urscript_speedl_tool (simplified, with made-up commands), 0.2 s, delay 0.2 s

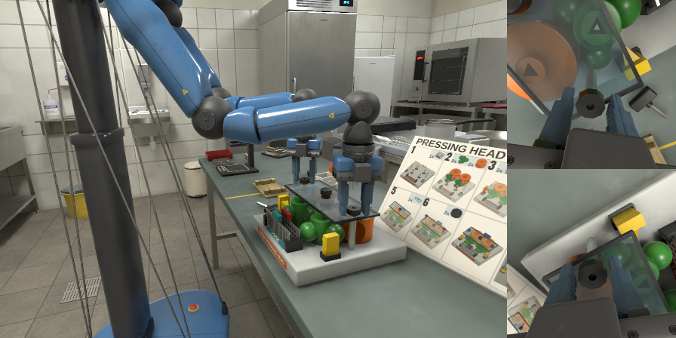R 218 279 617, 0 100 0, -100 0 2, 39. L 144 277 842, 0 100 0, -92 0 39, 39. Base. Camera 1208, -1 28 96, 100 3 0

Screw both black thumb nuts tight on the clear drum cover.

right: speedl(in_tool([0.001, 0.002, 0.002, 0.00, 0.00, -1.87]), a=5)
right: rq_move(148)
left: speedl(in_tool([0.000, -0.002, 0.002, -0.01, -0.01, -1.91]), a=5)
left: rq_move(149)
set_base([0.000, 0.000, 0.00])
